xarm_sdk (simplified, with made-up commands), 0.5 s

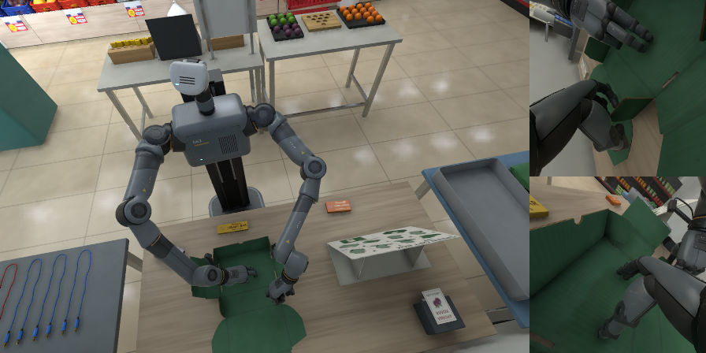R 561 -39 796, 2 4 -100, 4 100 4, 96, tips 17 -13 121, 29 107 123, 6 107 125, -13 40 67. L 696 109 833, 43 15 -89, -4 99 15, 18, tips 17 -23 107, 26 -70 109, 6 -44 75, -13 -40 67. Base. Camera 846 36 1975, -54 12 -83, 26 96 -4
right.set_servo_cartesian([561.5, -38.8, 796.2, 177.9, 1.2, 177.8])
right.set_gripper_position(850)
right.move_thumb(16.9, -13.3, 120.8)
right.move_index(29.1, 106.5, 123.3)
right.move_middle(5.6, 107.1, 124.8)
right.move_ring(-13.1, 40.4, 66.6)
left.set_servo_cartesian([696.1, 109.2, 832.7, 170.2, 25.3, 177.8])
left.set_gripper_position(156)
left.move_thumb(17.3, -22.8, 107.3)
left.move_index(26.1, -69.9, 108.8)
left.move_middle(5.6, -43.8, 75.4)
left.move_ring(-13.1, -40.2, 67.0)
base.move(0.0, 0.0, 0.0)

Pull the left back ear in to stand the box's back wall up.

right.set_servo_cartesian([559.9, -39.0, 776.0, 179.6, 0.2, 177.5])
right.set_gripper_position(788)
right.move_thumb(17.6, -8.5, 121.6)
right.move_index(28.6, 106.6, 123.5)
right.move_middle(5.6, 106.3, 126.9)
right.move_ring(-13.2, 40.4, 66.7)
left.set_servo_cartesian([696.7, 104.4, 831.7, 170.2, 25.2, 177.9])
left.set_gripper_position(93)
left.move_thumb(17.3, -28.1, 106.8)
left.move_index(25.9, -64.6, 109.1)
left.move_middle(5.6, -43.8, 74.8)
left.move_ring(-13.1, -40.2, 65.5)
